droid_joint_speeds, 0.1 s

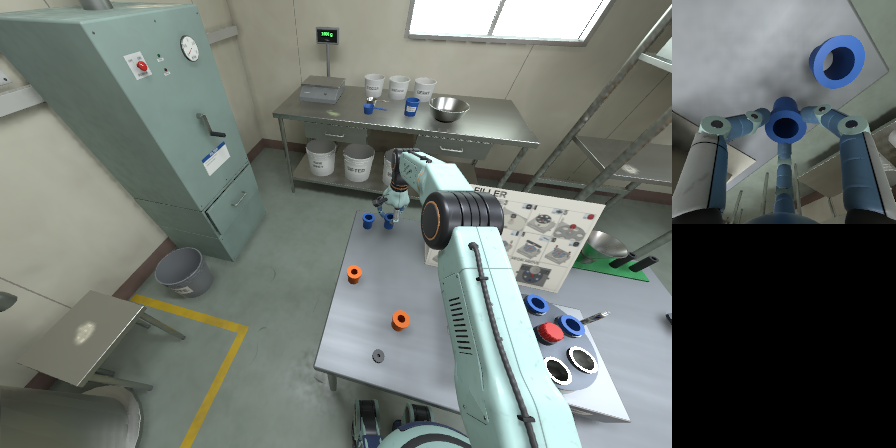R joints -4 58 46 -1 68 1, 661 46 70, 0 0 -100, 100 6 0, 40, tips 0 -26 146, 25 15 146, -25 15 146. Torso joints 260. Base. Camera 52 216 706, 66 5 -75, 7 -100 0

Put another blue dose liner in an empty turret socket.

[0.01, -0.26, -0.01, 0.00, 0.25, -0.10, 0.82, 0.000, 0.000, 0.000, 0.000, 0.000, 0.000, 0.000, 0.000, 0.000, 0.000, 0.000, 0.000, 0.00]
